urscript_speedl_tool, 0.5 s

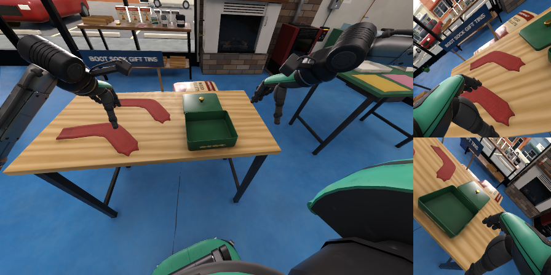R 199 251 367, 0 100 0, -36 0 93, 96, tips 15 -12 123, 21 106 124, 4 106 125, -13 107 122, -28 104 102. L -285 291 366, 0 100 0, 36 0 -93, 96, tips 15 12 123, 21 -106 124, 4 -106 125, -13 -107 122, -28 -104 102. Base. Camera 487, 4 73 68, 100 -5 0

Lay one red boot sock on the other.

speedl(in_tool([0.000, 0.000, 0.000, 0.00, 0.00, 0.00]), a=5) # right
rq_move(0) # right
set_thumb([0.000, 0.000, 0.000]) # right
set_index([0.000, 0.000, 0.000]) # right
set_middle([0.000, 0.000, 0.000]) # right
set_ring([0.000, 0.000, 0.000]) # right
set_little([0.000, 0.000, 0.000]) # right
speedl(in_tool([0.000, 0.000, 0.000, 0.00, 0.00, 0.00]), a=5) # left
rq_move(0) # left
set_thumb([0.000, 0.000, 0.000]) # left
set_index([0.000, 0.000, 0.000]) # left
set_middle([0.000, 0.000, 0.000]) # left
set_ring([0.000, 0.000, 0.000]) # left
set_little([0.000, 0.000, 0.000]) # left
set_base([0.196, 0.231, -0.315])
